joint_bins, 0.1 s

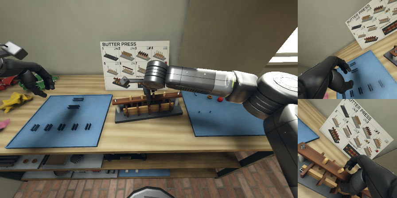R joints 102 13 -90 93 58 -76 71, 546 61 108, 0 0 -100, 97 24 0, 49, tips 15 15 124, 24 78 125, 6 78 125, -10 40 62, -21 40 57. L joints 92 87 -52 121 78 -92 45, 417 415 238, 0 0 -100, -97 -26 0, 26, tips 15 -26 124, 24 -67 126, 7 -68 125, -10 -40 66, -21 -39 60. Torso joints 192. Base. Head 6 37. Camera 154 11 497, 69 8 -72, 10 -100 -1

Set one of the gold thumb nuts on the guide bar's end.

131 131 131 129 131 126 125 121 128 130 128 128 127 128 128 127 128 128 129 129 128 128 128 128 128 128 128 128 128 128 70 128 128 128 128 128 128 128 128 128 128 128 128 128 128 128 128 128 128 128 128 128
